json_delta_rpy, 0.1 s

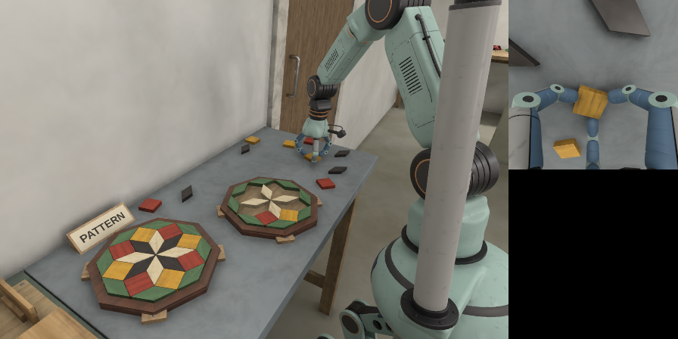R 416 -162 9, 0 -1 -100, 32 95 0, 47, tips 0 -32 135, 27 15 133, -27 15 133. Base. Camera -164 699 525, 62 -61 -49, -69 -72 3

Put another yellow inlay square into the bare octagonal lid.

{"arm": {"position": {"x": 0.0, "y": 0.0, "z": 7.3}, "grip": 0.22}}
